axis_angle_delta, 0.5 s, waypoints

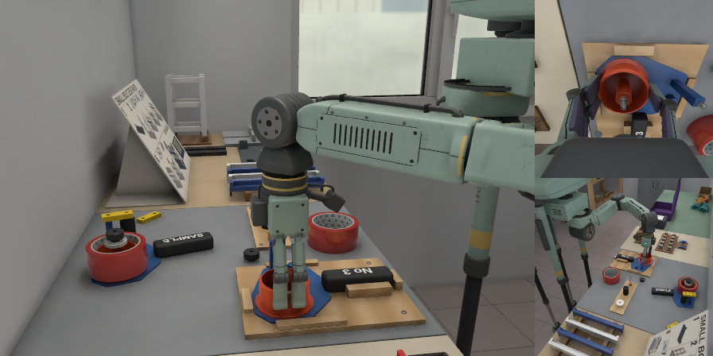R 582 114 46, 0 0 -100, 0 -100 0, 73. Base. Camera 690 731 406, -13 -95 -30, -99 14 -1

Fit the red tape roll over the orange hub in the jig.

position: 0.0 0.0 0.0; rotation: -0.54 0.84 -0.03 0.2; gripper: 8.6
base: 0.0 0.0 0.0
